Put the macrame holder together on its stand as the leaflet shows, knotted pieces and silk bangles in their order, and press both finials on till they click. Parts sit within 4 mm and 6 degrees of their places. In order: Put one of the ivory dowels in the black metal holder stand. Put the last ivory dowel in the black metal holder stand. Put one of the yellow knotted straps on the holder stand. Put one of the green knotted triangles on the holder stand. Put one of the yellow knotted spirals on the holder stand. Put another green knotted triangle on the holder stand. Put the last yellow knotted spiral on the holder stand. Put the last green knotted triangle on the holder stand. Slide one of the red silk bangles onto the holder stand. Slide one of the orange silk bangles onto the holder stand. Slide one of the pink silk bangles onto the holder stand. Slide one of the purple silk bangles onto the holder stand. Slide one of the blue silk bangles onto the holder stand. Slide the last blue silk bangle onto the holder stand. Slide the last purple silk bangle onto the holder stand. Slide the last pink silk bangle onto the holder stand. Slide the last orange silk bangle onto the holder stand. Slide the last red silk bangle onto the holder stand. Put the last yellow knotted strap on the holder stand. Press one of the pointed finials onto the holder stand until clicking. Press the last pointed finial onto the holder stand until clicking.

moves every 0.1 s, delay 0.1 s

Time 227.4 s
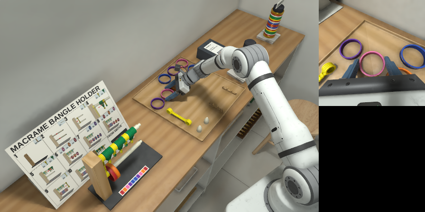C549 R507749485429571499499500600067e573643423

R500491500500500500490
R500485500
R500482500
R500483500
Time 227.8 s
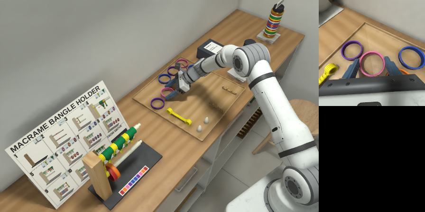C549 R507745486429571499499500600067e573641422

R500488499
R500494499
hold
hold
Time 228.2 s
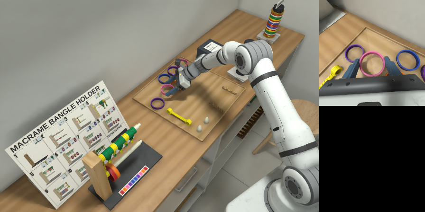C549 R507740485429571499499500600067e574637421

hold
R499497496498501501500
R498493490494503502500
R496489482490505503500
R494488475486506504500
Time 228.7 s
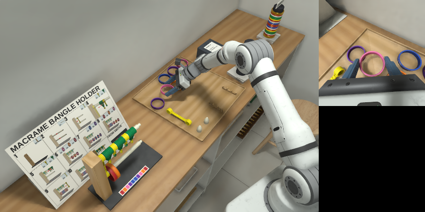C549 R506739484428570498501504600067e574636420

R493488470484507505500
R493489468483507506500
R493490467483507506500
R492492467483507505500
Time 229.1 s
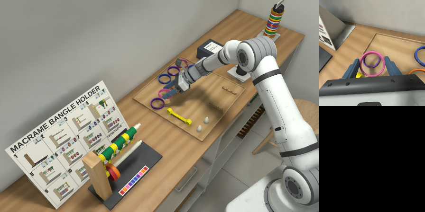C549 R504734472423563491509526596067e574630417

R491493466483507505500
R491494465483507505500
R492495465482507505500
R492495466482507505500
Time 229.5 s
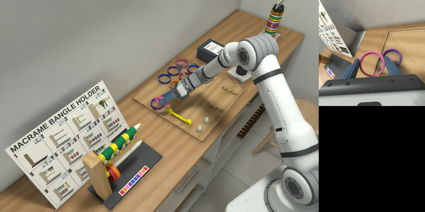C549 R500731458417554485516549585067e572626414

R491495466483506504500
R491496465483506504500
R492497465483507504500
R492497466483507505500
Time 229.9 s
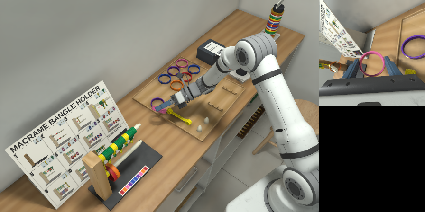C549 R496729443412544481520570568067e570624411

R491497467483506505500
R491497467482506504500
R491497467483507504500
R491497468483507504500
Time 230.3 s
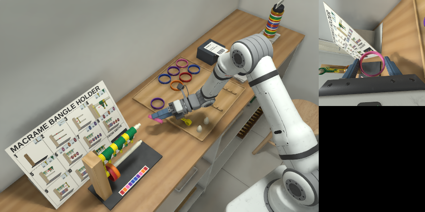C549 R492728429408533480521586546067e565624408

R490497469483507504500
R490497469483507504500
R490497470483507505500
R490498472482507505500
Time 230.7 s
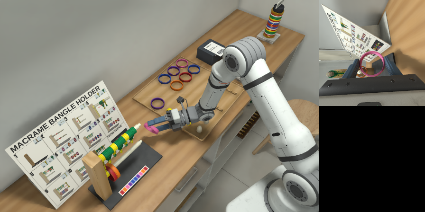C549 R488727416404523483519596521067e559624405

R489499475483506504500
R489498477484506504500
R492498482488505503500
R495499489492504502500
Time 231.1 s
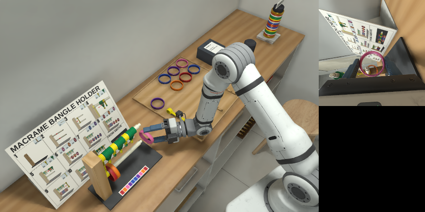C549 R483726405402513488514599495067e551627401

R498499496496502501500
R499500499
hold
hold
R497500496
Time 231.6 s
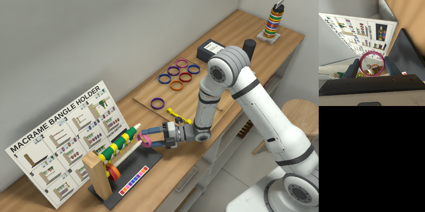C549 R482726403401510491512599487067e548628399

R494500492
R487500484500501500500
R481500477
R474500469
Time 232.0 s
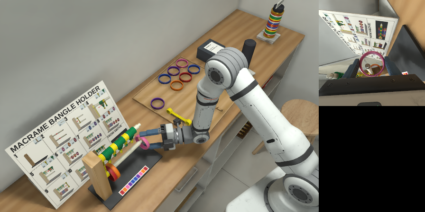C549 R479726399401510491512599487067e546628397

R471500464
R469500462
R469499462
R472499466
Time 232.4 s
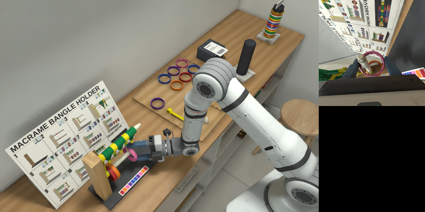C549 R467726385401510492511599487067e535628384

R478500472
R485502482
R492503490
R496502496
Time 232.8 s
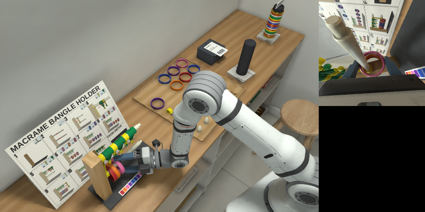C549 R457727373401511492511599487067e528628373

hold
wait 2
R501500500500500500514
R500500500500500500513
hold
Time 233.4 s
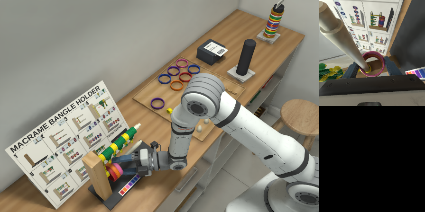C549 R456727372401510492511599487067e527629372

R500500500
hold
hold
hold
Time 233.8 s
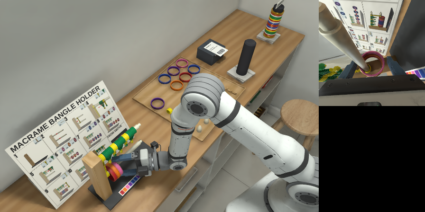C549 R456727372401510492511599487080e527629372

hold
R508498494
R517496488
R527495486503498499500
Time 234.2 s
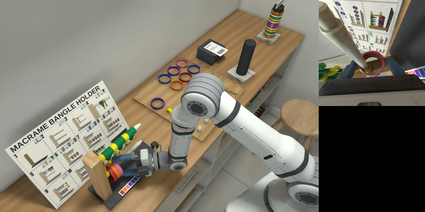C549 R457727372401510492511599487080e527629372

R533495489508496498500
R533497501513494497500
R530500513516492496500
R528501524517491496500
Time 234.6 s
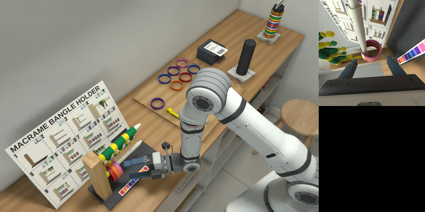C549 R470725368402514488515599498080e532624373

R528502529518492496500
R528502532518492495500
R528503535518492495497
R527503539518493496500
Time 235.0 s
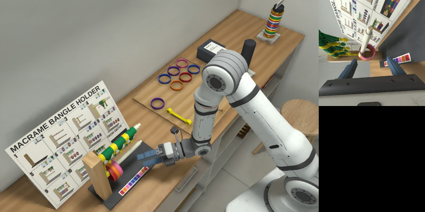C549 R482726379405525482520595526080e544619385

R525503541518493496500
R521503544518493495500
R518503547518493495500
R514504550518494495500
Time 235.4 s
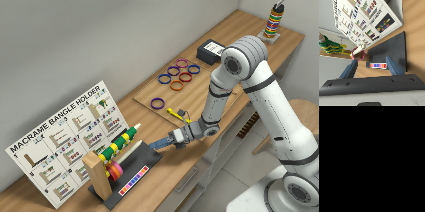C549 R492727396409536480521583551077e557615395

R511504552519494495500
R509504553519494495500
R507504554518495495500
R505505555518495494500
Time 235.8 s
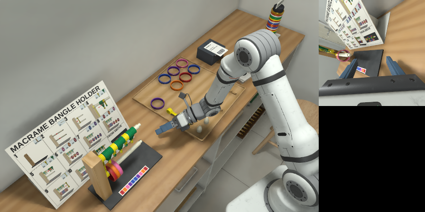C549 R497729415413546482521567571077e566614400

R504506555519495494500
R503507554519494494500
R502507553518494494500
R501508551518495494500
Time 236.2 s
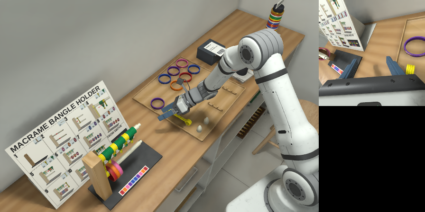C549 R500732441419558490518541590077e570617405

R500510548518495494500
R499511544518494493500
R497512540517494493500
R497510529513495495500
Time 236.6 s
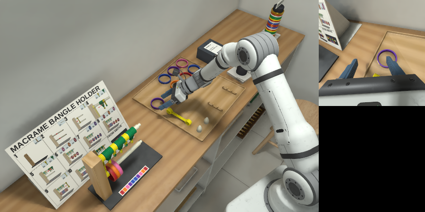C549 R500736461426567499512515598077e570623410

R498507518509497496500
R499503508505499498500
hold
hold
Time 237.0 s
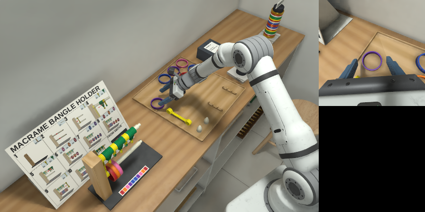C549 R499739470430571505507500600077e568627413

hold
R499504499
R497508499
R493514499
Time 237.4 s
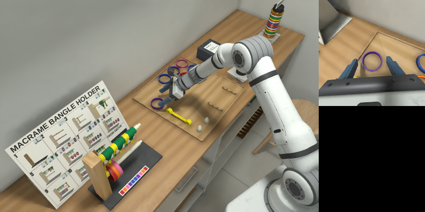C549 R499740470430571505508500600077e568627413

R491518499
R492517500
R493514500
R495509500
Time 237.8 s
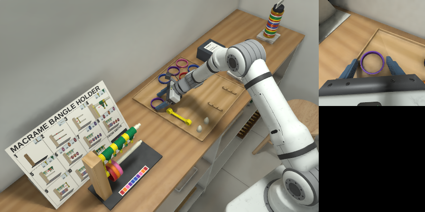C549 R496747470430571505508500600077e565633415

R497506500
hold
hold
R500500500500500500460
R500500500500500500460
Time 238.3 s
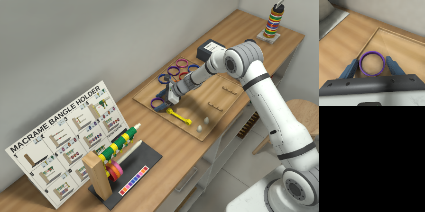C549 R495749470429571505508500600077e564635415

R500500500500500500460
R500500499500500500460
R500499499500500500490
R500496500500500500490
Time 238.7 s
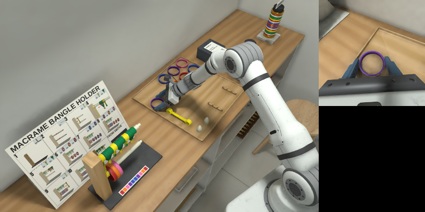C549 R495749470429571505508500600068e564635415

R500491500500500500490
R500485500
R500481500
R500483500
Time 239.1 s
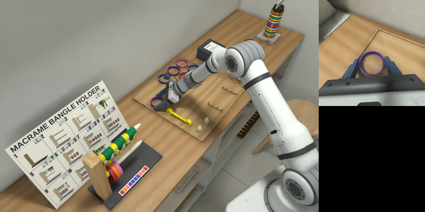C549 R494746470429571505508501600068e565633414

R500487500
hold
R500498500
hold
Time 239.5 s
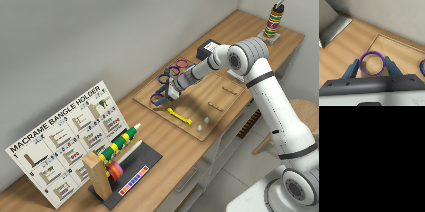C549 R494740470430571505508500600068e566629413

hold
R499496495498501501500
R499492490494503502500
R498488482489505504500
R497487476485507506500
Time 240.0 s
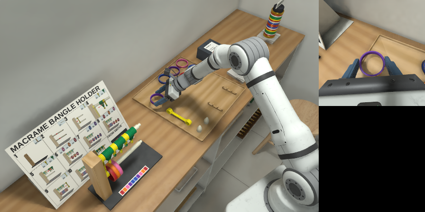C549 R494739468429570504509504599068e566628412

R496488472483507507500
R496488471482507507500
R496491470482507507500
R496492470482507506500
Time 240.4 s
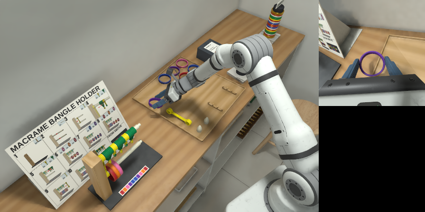C549 R493734457422563496518528594068e566624409

R496493469482507506500
R496494469482507506500
R495495469482506506500
R495495469482506506500
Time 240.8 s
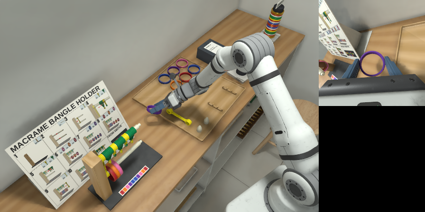C549 R491731444416554489524553581068e566621407

R496496469482507506500
R496496470482507506500
R496497470482506505500
R495497470482506505500
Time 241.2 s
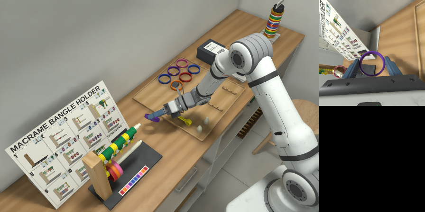C549 R489729432411542486525575562068e564621405

R496497471481506506500
R496497471481506506500
R495497472482507505500
R495497473482507505500
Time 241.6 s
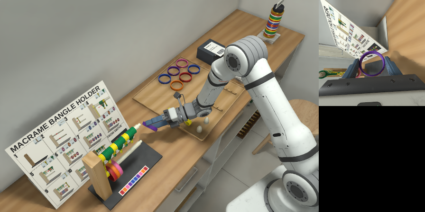C549 R487728419406531484523590537068e560622404

R495497474482507506500
R495498476482506506500
R494498478482506505500
R494498481483506505500
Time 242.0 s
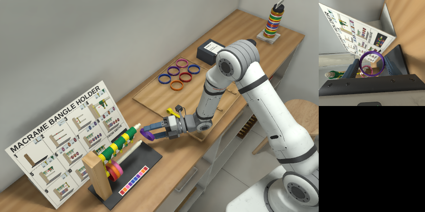C549 R484727409403519487518598510068e554624401

R495498486486505504500
R496498491491504503500
R498499496496502502500
hold
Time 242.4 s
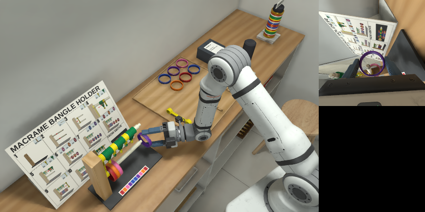C549 R482726402401511491512599489068e549627399

hold
hold
R497500497499500500500
R494500493
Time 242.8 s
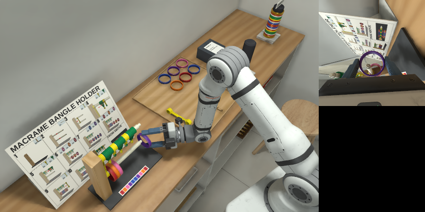C549 R482726402401510492511599488068e548628399

R488500486
R483500479
R477500472
R473500467
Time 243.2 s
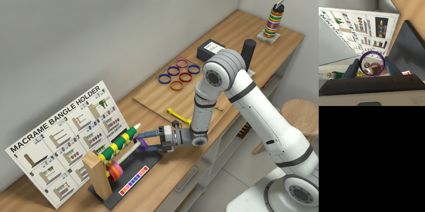C549 R477726397401510491511599487068e544628395

R471499465
R472499465
R475500470
R480500476
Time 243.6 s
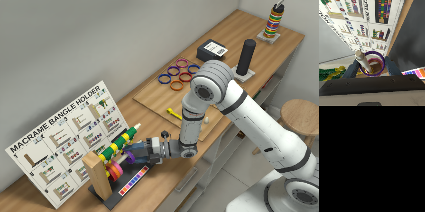C549 R465726383401510491511599487068e534628382

R487502484
R493503491
R497503496
hold
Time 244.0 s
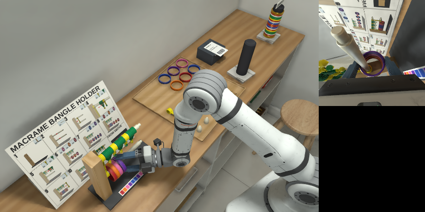C549 R459727375401510492511599487068e529629375

hold
hold
R500500500500500499514
R500500500500500499512
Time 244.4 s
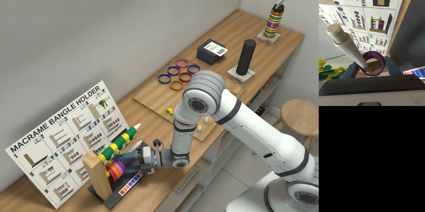C549 R459727375401510492511599487068e529629375

R500500500500500500500
hold
hold
hold
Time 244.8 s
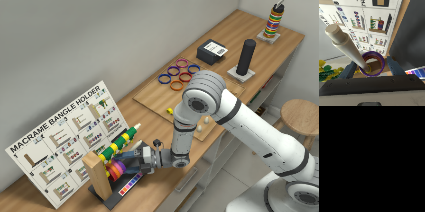C549 R459727375401510492511598487080e529629375

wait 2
R507498494
R516496489
R528495487503498499500
R536494490507496498500
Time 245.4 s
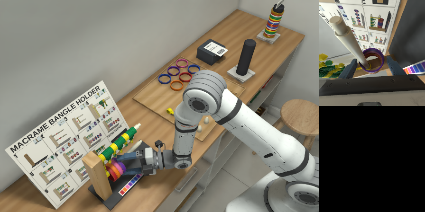C549 R462727373401510492511598487080e529628374

R538496504512494498500
R535498519515492497500
R533500532516491497500
R533500538517491497497
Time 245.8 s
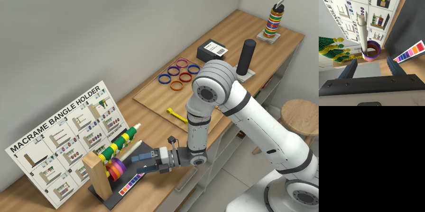C549 R477725374402516486516599503080e537623381

R532501543517491497500
R530501547517492497507
R526502550516493496500
R521501552516494496500
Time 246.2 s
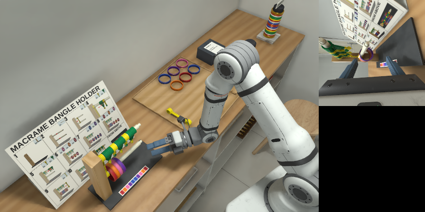C549 R490725391405524479518594529077e553619396

R517501554515495497500
R515502555515495497500
R513503555515495496500
R511503555515495496500
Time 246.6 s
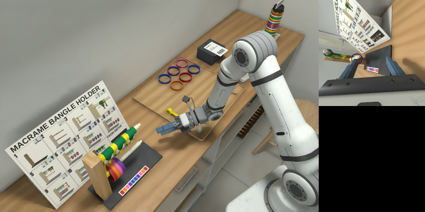C549 R498726414409534478519584551077e566617403

R510503556514496497500
R509503557514496497500
R508503557514496496500
R507503556514496496500
